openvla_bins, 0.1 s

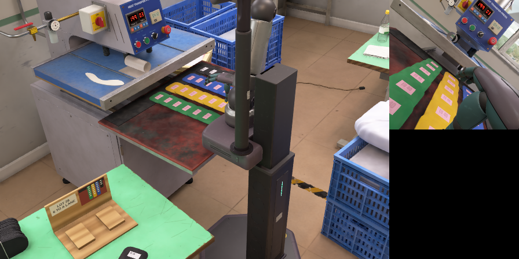R 103 -182 2086, -38 57 73, -76 -64 11, 96, tips 15 -18 120, 21 111 121, 4 112 122, -13 113 118, -28 109 98. Base. Camera 1296, -5 -81 -58

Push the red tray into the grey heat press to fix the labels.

128 128 128 128 128 128 254 128 128 128 128 128 128 128 128 128 128 128 128 128 128 128 128 128 128
